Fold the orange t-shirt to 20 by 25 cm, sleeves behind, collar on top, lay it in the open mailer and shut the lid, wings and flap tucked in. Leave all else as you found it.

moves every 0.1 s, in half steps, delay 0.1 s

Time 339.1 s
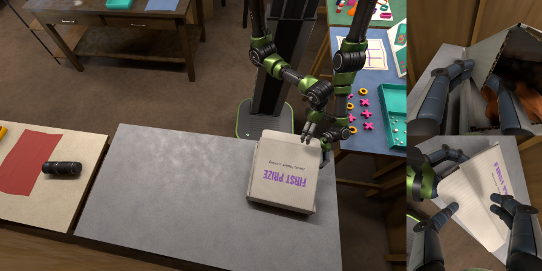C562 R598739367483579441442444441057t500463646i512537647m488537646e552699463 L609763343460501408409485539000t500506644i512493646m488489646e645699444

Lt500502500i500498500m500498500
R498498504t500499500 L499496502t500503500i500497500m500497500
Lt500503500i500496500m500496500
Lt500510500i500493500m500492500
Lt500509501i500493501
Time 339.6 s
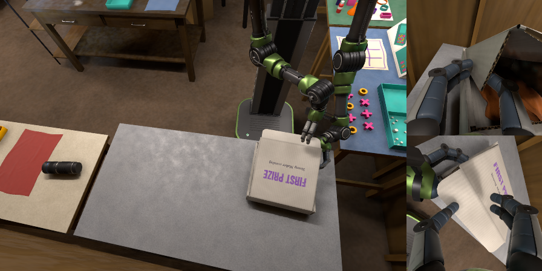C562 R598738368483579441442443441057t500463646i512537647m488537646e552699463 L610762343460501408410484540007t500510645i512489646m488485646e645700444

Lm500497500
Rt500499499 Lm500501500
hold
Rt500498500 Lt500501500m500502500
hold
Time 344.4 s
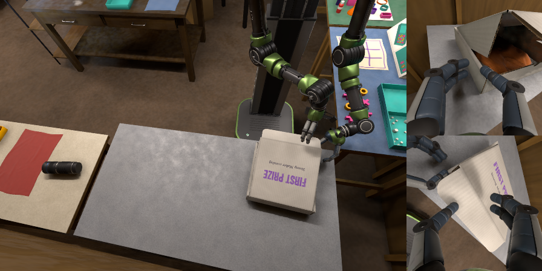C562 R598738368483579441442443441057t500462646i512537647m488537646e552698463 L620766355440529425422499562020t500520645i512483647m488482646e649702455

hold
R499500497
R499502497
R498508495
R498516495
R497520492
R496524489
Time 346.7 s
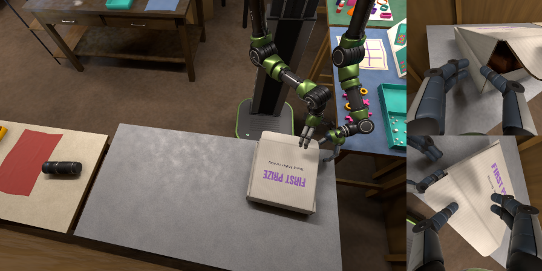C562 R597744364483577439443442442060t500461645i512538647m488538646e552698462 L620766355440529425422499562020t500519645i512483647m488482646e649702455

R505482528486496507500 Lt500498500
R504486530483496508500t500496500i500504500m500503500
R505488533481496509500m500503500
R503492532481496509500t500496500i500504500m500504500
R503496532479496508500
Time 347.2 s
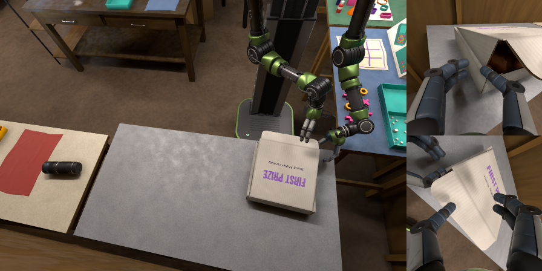C562 R598740370481569431448433447069t500457645i512543647m488542646e550701468 L620766355440529425422499562020t500519645i512483647m488482646e649702455

R504502530481496509500t500496500i500503500m500504500 Lt500498500
R505504528481496509500i500503500
R504506526481494509500t500497500i500503500m500503500
R502510521481494509500
R500514515483496508500t500498500i500502500m500502500
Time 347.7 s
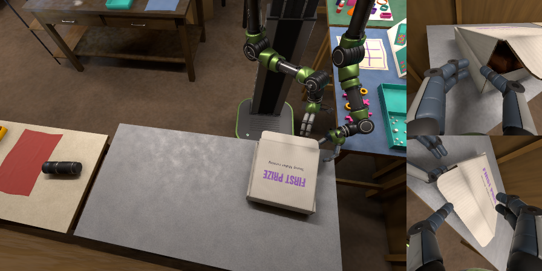C562 R598740376479558421454423456078t500452645i512547647m488547647e547703477 L620766355440529425422499562020t500519645i512483647m488482646e649702455

R498516510486496507500i500502500 Lt500498500
R499512506489498504500
R500508504
hold
hold
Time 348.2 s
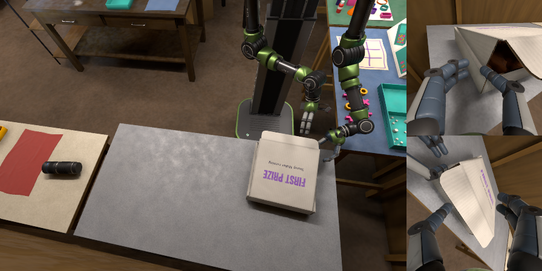C562 R599743377479550416458418462081t500450645i512549647m488548647e545704480 L620766355440530425422499562020t500519645i512483647m488482646e649702455

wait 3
R499506497
R499512493
R498516490 Lt500498500
R496514489
R497510488
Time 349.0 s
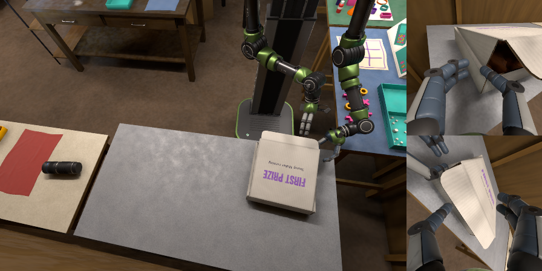C562 R598744377479550416458418462081t500450645i512549647m488548647e545704480 L620766355440529425422499562020t500519645i512483647m488482646e649702455

R497506488
R498506490
R498508490
R498512490
R497512488
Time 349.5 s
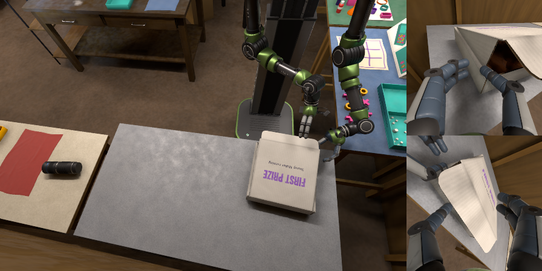C562 R598746374479550416458418462081t500450645i512549647m488548647e545703479 L620766355440529425422499562020t500519646i512483647m488482646e649702455

R497514488
R496514485
R496512485
R494512484
R496510485
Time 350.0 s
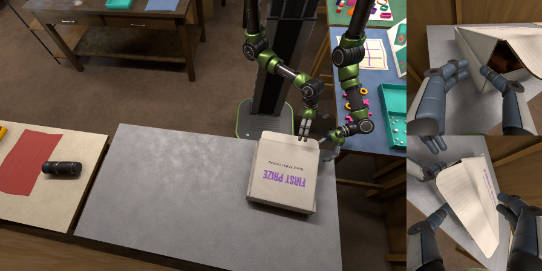C562 R597749372479550416458418462082t500450645i512549647m488548647e546703477 L620766355440529425422499562020t500519646i512483647m488482646e649702455

R496508485
hold
hold
R499500497
hold
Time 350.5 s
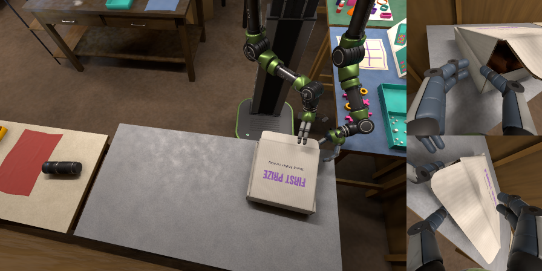C562 R596750369479550416458418462082t500450645i512549647m488548647e547703476 L620766355440529425422499562020t500519646i512483647m488482646e649702455

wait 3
R500500500
hold
hold
R500496500
R500492500
R500486500
R500482500
R500478500
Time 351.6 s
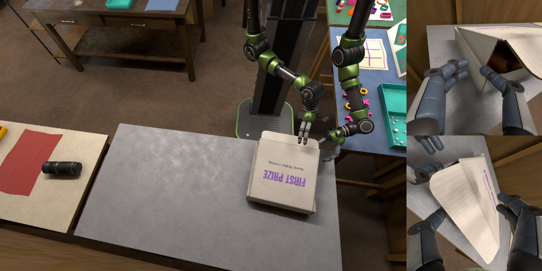C562 R597749369479550416458418462082t500450645i512549647m488548647e547703476 L620766355440529425422499562020t500519646i512483647m488482646e649702455

R499474497
R499470497
R499470497
R499470497
R499470497
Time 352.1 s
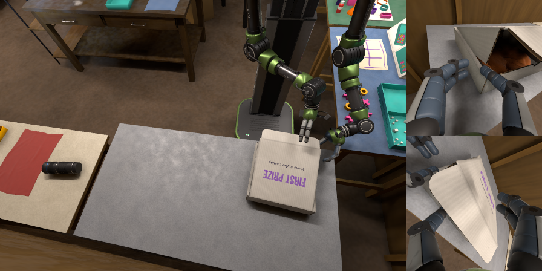C562 R596744369479550416458418462082t500450645i512549647m488548647e547703476 L620766355440529425422499562020t500519646i512483647m488482646e649702455

R500470496
R499470497
R501474503
R501480512 Lt500498499
R504488520
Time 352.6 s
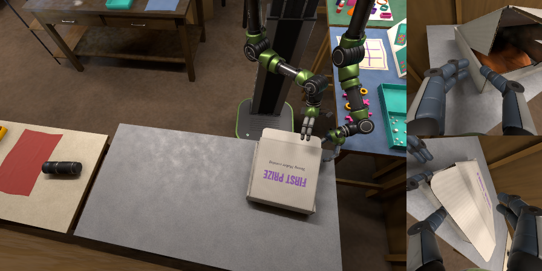C562 R596738368479550416458418462082t500450645i512549647m488548647e547702475 L620766355440529425422499562020t500519646i512483647m488482646e649702455

R505494527
R507494527
R506494529
R506492525 Lt500498500
R504490520
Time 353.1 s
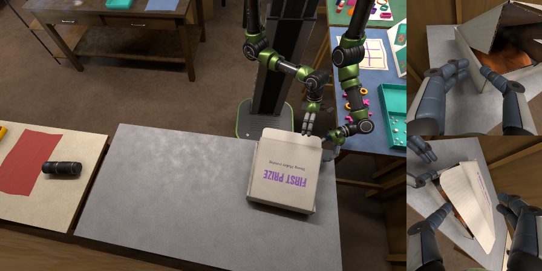C562 R598736373479550416458418462082t500450645i512549647m488548647e546703478 L620766355440530425422499562020t500519645i512483647m488482646e649702455

R503488512
R500490509
R500492504
hold
hold
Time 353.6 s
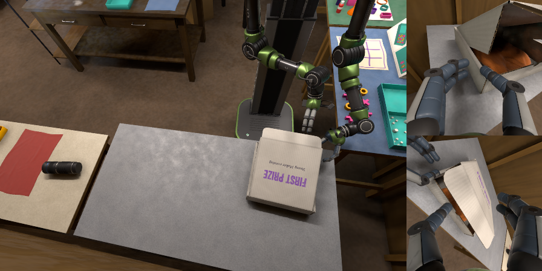C562 R598734376479550416458418462082t500450645i512549647m488548647e546703479 L620766355440530425422499562020t500519645i512483647m488482646e649702455

hold
Lt500498500
R501498498
R499496497
R499494497
R498494495
R498492495
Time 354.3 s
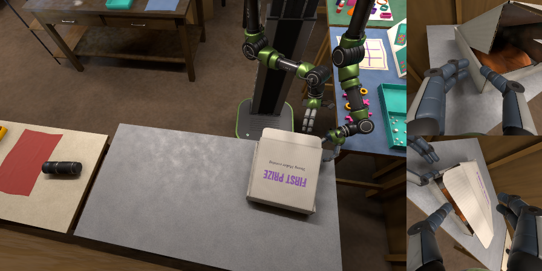C562 R598733375479550416458418462082t500450645i512549647m488548647e546703479 L620766355440529425422499562020t500519645i512483647m488482646e649702455

R499492493
R499492493
R497494492
R497498492
R497500492
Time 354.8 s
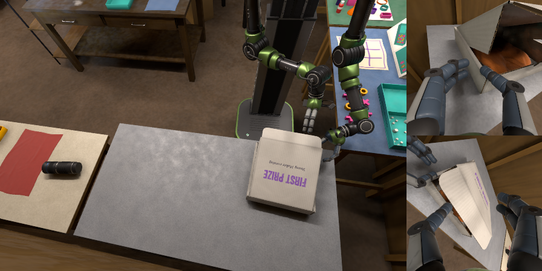C562 R598732374479550416458418462082t500450645i512549647m488548647e546703478 L620766355440529425422499562020t500519645i512483647m488482646e649702455

R497504492
R497504492
R497504492
R498504495 Lt500497500
hold
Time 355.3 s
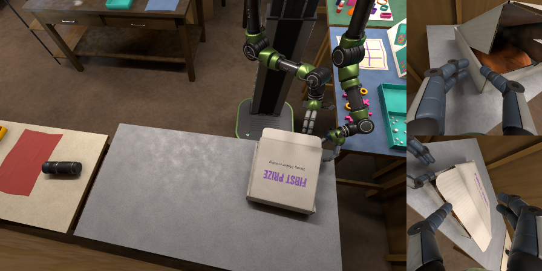C562 R597732372479550416458418462082t500450645i512549647m488548647e547703477 L620766355440529425422499562020t500519645i512483647m488482646e649702455

R499502497
Lt500498500
hold
hold
R500502500
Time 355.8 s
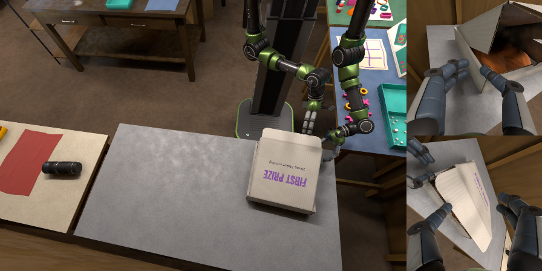C562 R597733372479550416458418461082t500450645i512549647m488548647e547703477 L620766355440529425422499562020t500519646i512483647m488482646e649702455

hold
R499504502
R499506502
R500508500
R500510500
R498510499
R499510497 Lt500498499
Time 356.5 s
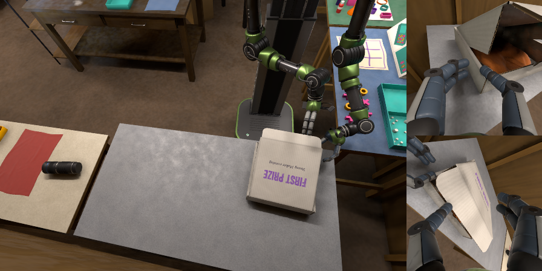C562 R598734372479550416458418462081t500450645i512549647m488548647e547703477 L620766355440529425422499562020t500519646i512483647m488482646e649702455

R499512497
R499512497
R499510497t500499501
R497510497
R498510495
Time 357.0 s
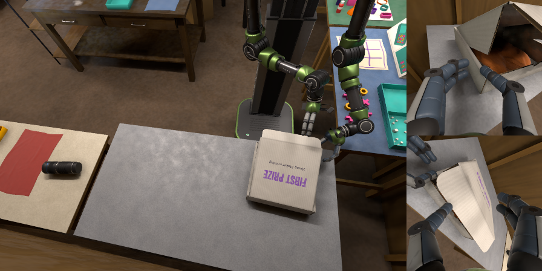C562 R597736372479550416458418462081t500451646i512549647m488548647e547703477 L620766355440529425422499562020t500519645i512483647m488482646e649702455

R498512495t500499500
R498510495 Lt500499500
R500510496
hold
R499506497t500499499
